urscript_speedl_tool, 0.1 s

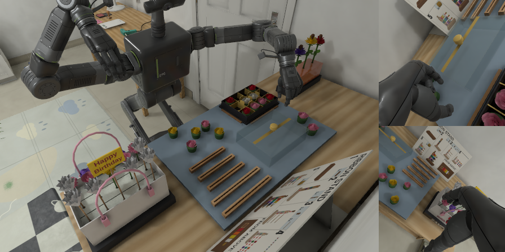R -274 369 706, 0 100 0, 70 0 -72, 96, tips 15 -12 123, 21 106 124, 4 106 125, -13 107 122, -28 104 102. L 357 610 807, 0 100 0, -16 0 99, 29, tips 15 -16 125, 15 -78 125, 6 -43 74, -10 -41 66, -22 -39 59. Base. Camera 723, -4 67 74, 100 6 0

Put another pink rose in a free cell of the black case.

speedl(in_tool([0.000, 0.005, 0.001, 0.00, 0.00, 0.00]), a=5) # right
rq_move(0) # right
set_thumb([0.000, 0.000, 0.000]) # right
set_index([0.000, 0.000, 0.000]) # right
set_middle([0.000, 0.000, 0.000]) # right
set_ring([0.000, 0.000, 0.000]) # right
set_little([0.000, 0.000, 0.000]) # right
speedl(in_tool([-0.180, -0.113, 0.003, -0.05, -0.04, -0.53]), a=5) # left
rq_move(178) # left
set_thumb([0.000, 0.000, 0.000]) # left
set_index([0.000, 0.000, 0.000]) # left
set_middle([0.000, 0.000, 0.000]) # left
set_ring([0.000, 0.000, 0.000]) # left
set_little([0.000, 0.000, 0.000]) # left
set_base([0.000, 0.000, 0.00])
